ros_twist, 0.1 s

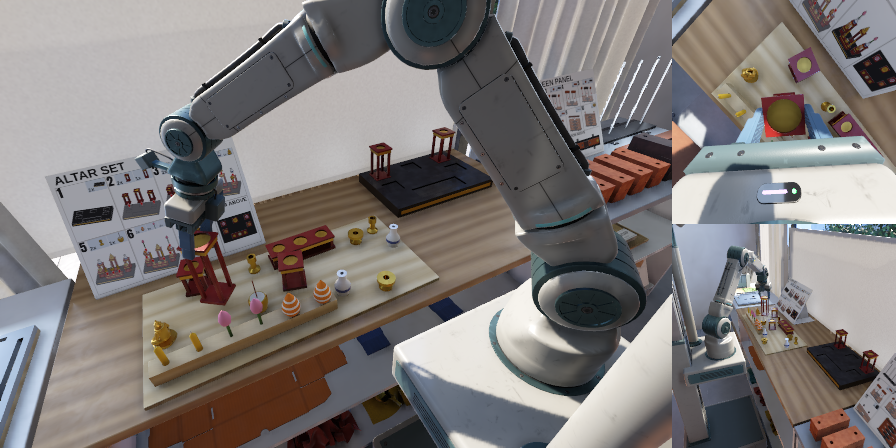R 456 474 202, 17 24 -96, 82 -57 0, 55. Base. Camera -99 413 587, 74 -30 -60, -41 -91 -6

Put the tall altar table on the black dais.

twist: {linear: {x: 0.070, y: -0.205, z: 0.104}, angular: {x: 0.00, y: 0.01, z: -0.31}}
gripper: {position: 0.050}
cmd_vel: {linear: {x: 0.000, y: 0.000}, angular: {z: 0.00}}
